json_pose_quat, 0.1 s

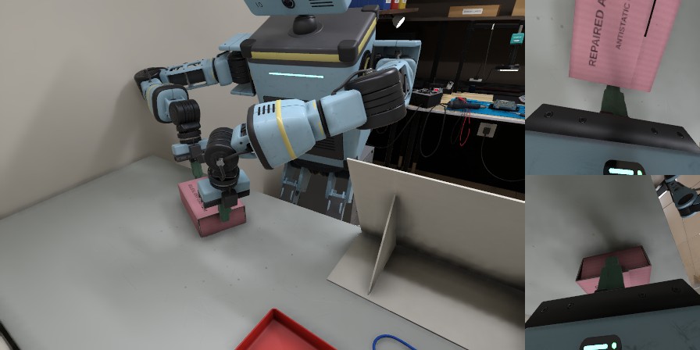R 385 -211 47, 14 22 -97, -85 53 0, 0. L 501 -26 51, -14 -21 -97, -84 54 1, 0. Base. Camera 974 383 497, -75 -46 -48, -51 86 -4
{"right": {"position": [0.385, -0.211, 0.047], "rotation": [0.114, -0.481, 0.867, 0.062], "gripper": 0.000}, "left": {"position": [0.501, -0.026, 0.051], "rotation": [0.114, 0.478, -0.869, 0.057], "gripper": 0.000}, "base": [0.000, 0.000, 0.000]}

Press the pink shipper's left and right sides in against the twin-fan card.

{"right": {"position": [0.386, -0.210, 0.048], "rotation": [0.115, -0.481, 0.867, 0.063]}, "left": {"position": [0.500, -0.027, 0.052], "rotation": [0.115, 0.477, -0.869, 0.058]}}
